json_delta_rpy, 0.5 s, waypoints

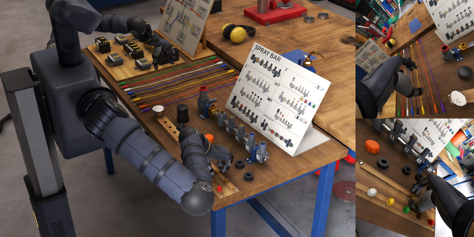R 449 -187 879, 4 0 -100, 100 1 4, 24, tips 15 27 124, 23 67 126, 6 67 125, -10 40 66, -21 39 59. L 496 327 1062, 0 0 -100, -98 -18 0, 60, tips 15 -9 124, 24 -84 125, 6 -85 126, -10 -40 66, -21 -39 60. Base. Camera -232 -1348 1985, 35 76 -55, 89 -45 -5

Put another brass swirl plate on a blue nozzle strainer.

{"right": {"position": {"x": -0.1, "y": -0.3, "z": -1.2}, "rotation": {"roll": 0.1, "pitch": -0.2, "yaw": 0.1}, "grip": 0.07, "thumb": {"thumb_x": 0.1, "thumb_y": 7.8, "thumb_z": 0.1}, "index": {"index_x": 0.1, "index_y": -12.2, "index_z": -0.5}, "middle": {"middle_x": 0.0, "middle_y": -9.0, "middle_z": 0.1}, "ring": {"ring_x": -0.1, "ring_y": -0.1, "ring_z": -0.1}, "little": {"little_x": 0.3, "little_y": 0.0, "little_z": 0.0}}, "left": {"position": {"x": -0.1, "y": 0.5, "z": -0.8}, "rotation": {"roll": -0.3, "pitch": 0.3, "yaw": -0.3}, "thumb": {"thumb_x": 0.1, "thumb_y": -0.1, "thumb_z": 0.0}, "index": {"index_x": 0.0, "index_y": -0.2, "index_z": 0.0}, "middle": {"middle_x": 0.0, "middle_y": -0.1, "middle_z": 0.0}, "ring": {"ring_x": 0.0, "ring_y": 0.0, "ring_z": -0.1}, "little": {"little_x": -0.5, "little_y": 0.2, "little_z": -0.5}}, "base": {"forward": 0.4, "left": 0.0, "turn_left": 0.0}}
